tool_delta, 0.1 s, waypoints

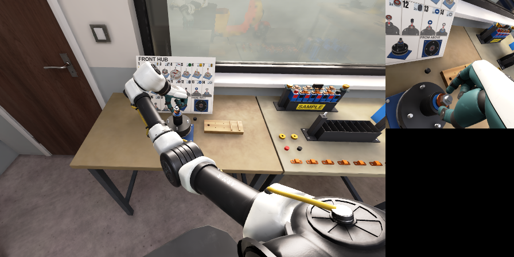R -69 481 576, 0 100 0, 80 1 60, 14, tips 15 26 124, 15 67 125, 6 43 71, -10 39 64, -22 41 57. Base. Head -27 46. Camera 653, 0 73 68, 100 0 0

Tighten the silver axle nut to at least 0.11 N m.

R500500500500500447499t499500500i499499500m500500501r500500502l500500500 B500500500 E499500
